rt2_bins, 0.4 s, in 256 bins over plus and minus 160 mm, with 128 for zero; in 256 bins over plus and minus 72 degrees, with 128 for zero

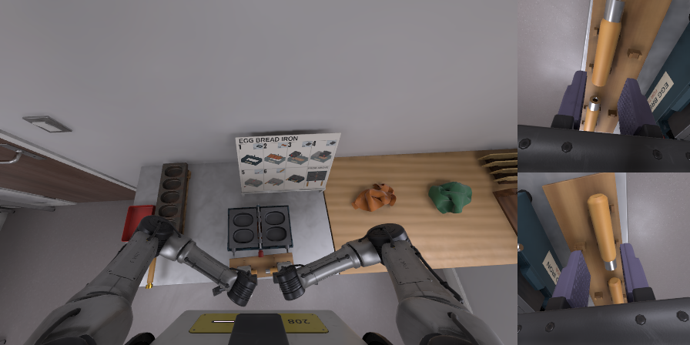R 88 -101 100, 0 0 -100, -100 -9 0, 35. L 74 53 100, 0 0 -100, 100 9 0, 36. Base. Head 0 69. Camera 216 0 915, 36 0 -93, 0 -100 0

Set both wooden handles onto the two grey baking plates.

0 128 128 110 128 128 128 160 129 128 110 128 128 128 157 128 128 128 128 128
